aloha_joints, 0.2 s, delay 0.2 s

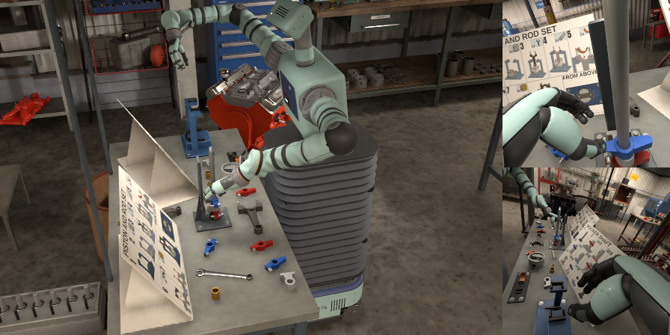R joints 118 93 -107 84 -54 97 111, 454 -338 338, -39 27 -88, 57 82 0, 25, tips 13 20 105, 20 58 105, 6 58 106. L joints 48 103 -65 132 33 -35 130, 453 312 128, 22 -48 -85, -93 -36 -4, 34, tips 13 -16 104, 20 -62 105, 5 -63 105. Torso joints 217. Base. Camera 629 1650 1074, -19 -83 -53, -97 23 -2
[0.831, 1.798, -1.127, 2.306, 0.581, -0.603, 2.276, 0.42, 0.013, -0.016, 0.104, 0.020, -0.062, 0.105, 0.005, -0.063, 0.105, 2.059, 1.632, -1.863, 1.463, -0.941, 1.691, 1.937, 0.31, 0.013, 0.020, 0.105, 0.020, 0.058, 0.105, 0.006, 0.058, 0.106, 0.217, 0.000, 0.000, 0.000]

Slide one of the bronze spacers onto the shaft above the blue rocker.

[0.831, 1.795, -1.125, 2.310, 0.579, -0.610, 2.280, 0.43, 0.013, -0.016, 0.104, 0.020, -0.063, 0.105, 0.005, -0.063, 0.105, 2.059, 1.633, -1.863, 1.464, -0.941, 1.691, 1.938, 0.32, 0.013, 0.020, 0.105, 0.020, 0.059, 0.105, 0.006, 0.058, 0.106, 0.217, 0.000, 0.000, 0.000]
